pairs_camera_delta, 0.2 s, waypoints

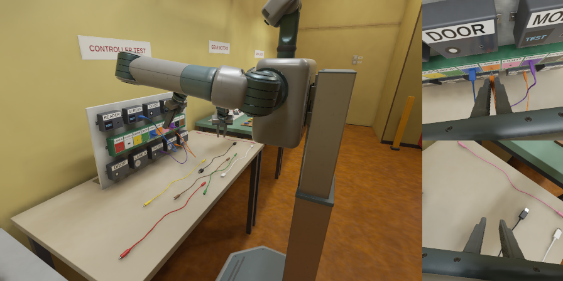R 67 -36 1449, -1 64 77, 100 -1 3, 30. L -243 -79 1178, -44 73 52, 47 -30 83, 10. Base. Camera 564, 1 -94 -35

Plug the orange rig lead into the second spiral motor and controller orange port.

R: position x=+55 y=+5 z=+38 rotation rx=+0.3 ry=+15.6 rz=+5.5 | L: position x=-3 y=+14 z=+7 rotation rx=+0.3 ry=-0.3 rz=-0.1 grip=-10 | base forward=+0 left=+0 turn_left=+0.0
